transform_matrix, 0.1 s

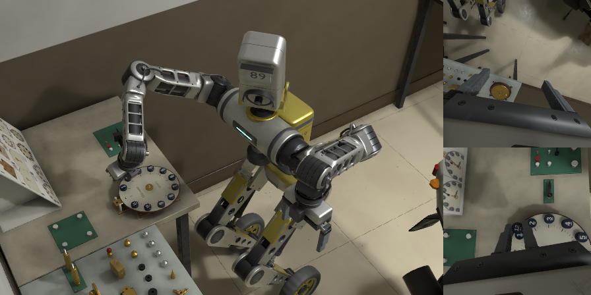R 482 -180 85, 5 -50 -86, -99 -11 1, 22. L 325 466 334, 0 0 -100, 0 100 0, 110. Base. Camera 1021 1009 1469, -45 -55 -70, -78 62 1
right matrix: 0.098 -0.994 0.048 0.482 -0.859 -0.109 -0.500 -0.180 0.503 0.008 -0.864 0.085; gripper: 0.022
left matrix: -1.000 -0.002 0.002 0.325 -0.002 1.000 0.001 0.466 -0.002 0.001 -1.000 0.334; gripper: 0.110
base: 0.000 0.000 0.000

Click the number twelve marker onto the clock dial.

right matrix: 0.213 -0.969 0.123 0.495 -0.840 -0.246 -0.484 -0.130 0.500 0.000 -0.866 0.076; gripper: 0.000
left matrix: -1.000 -0.002 0.002 0.325 -0.002 1.000 0.000 0.466 -0.002 0.000 -1.000 0.334
